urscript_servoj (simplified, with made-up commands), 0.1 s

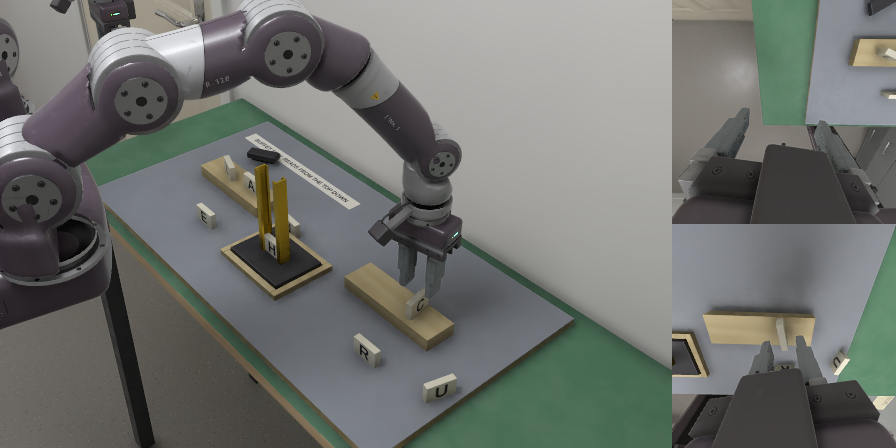R joints 11 54 14 72 0 41 -34, 540 -284 100, -1 0 -100, 38 -92 0, 34. L joints 43 17 21 107 0 35 -43, 322 433 218, 0 0 -100, 0 -100 0, 94. Torso joints 847. Base. Camera -10 -1009 871, 40 70 -59, 87 -49 0
right: servoj([0.1963, 0.9482, 0.2403, 1.2548, -0.0046, 0.7071, -0.5878])
right: rq_move(163)
left: servoj([0.7523, 0.3049, 0.3653, 1.8622, 0.0008, 0.6098, -0.7529])
left: rq_move(0)
set_torso([0.847])
set_base([0.000, 0.000, 0.0000])

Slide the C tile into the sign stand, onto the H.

right: servoj([0.1932, 0.9708, 0.2499, 1.2472, -0.0048, 0.6825, -0.5848])
set_base([0.000, 0.000, 0.0002])
